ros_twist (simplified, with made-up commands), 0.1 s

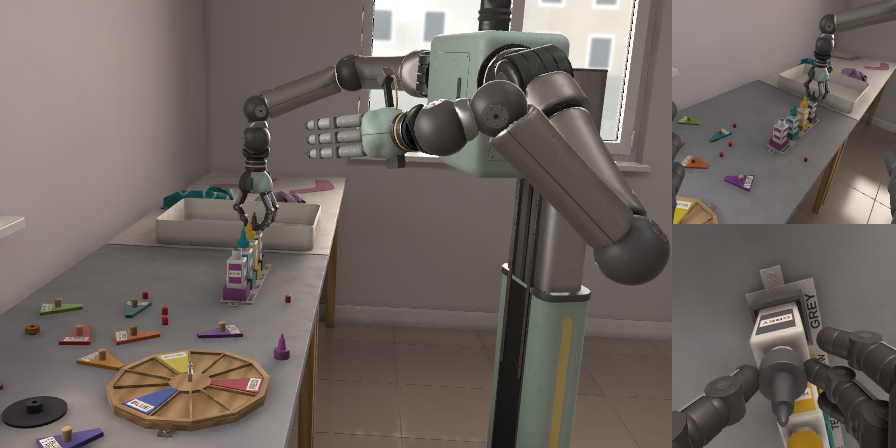R 477 -543 138, 0 0 -100, -92 39 0, 25, tips 0 -24 145, 23 29 147, 0 19 151, -23 29 146. L 378 224 463, 33 -93 -16, -94 -34 4, 126, tips 0 76 145, 23 -74 147, 0 -74 147, -23 -74 147. Base. Camera 630 1355 585, -19 -95 -23, -98 19 4

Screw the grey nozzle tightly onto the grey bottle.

right_twist: {linear: {x: 0.002, y: 0.005, z: 0.001}, angular: {x: 0.03, y: -0.02, z: -2.13}}
right_gripper: {position: 0.011}
right_thumb: {thumb_x: 0.000, thumb_y: 0.000, thumb_z: 0.000}
right_index: {index_x: 0.000, index_y: 0.000, index_z: 0.000}
right_middle: {middle_x: 0.000, middle_y: 0.000, middle_z: 0.000}
right_ring: {ring_x: 0.000, ring_y: 0.000, ring_z: 0.000}
left_twist: {linear: {x: 0.000, y: 0.000, z: 0.000}, angular: {x: 0.00, y: 0.00, z: 0.00}}
left_gripper: {position: 0.126}
left_thumb: {thumb_x: 0.000, thumb_y: 0.000, thumb_z: 0.000}
left_index: {index_x: 0.000, index_y: 0.000, index_z: 0.000}
left_middle: {middle_x: 0.000, middle_y: 0.000, middle_z: 0.000}
left_ring: {ring_x: 0.000, ring_y: 0.000, ring_z: 0.000}
cmd_vel: {linear: {x: 0.000, y: 0.000}, angular: {z: 0.00}}
